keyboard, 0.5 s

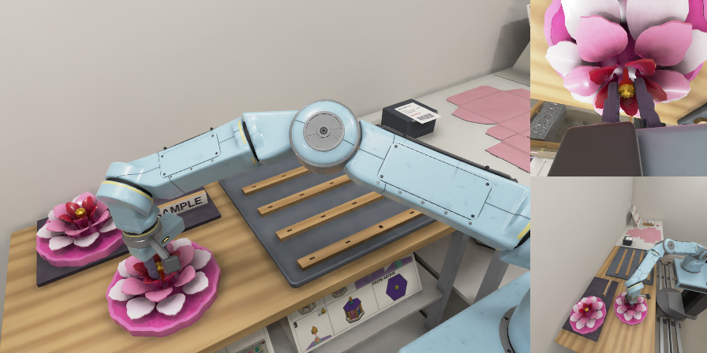R -255 552 475, -2 100 -3, 56 4 83, 20. Base. Camera 615, -5 59 81, 100 8 0

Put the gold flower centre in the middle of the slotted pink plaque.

> z15
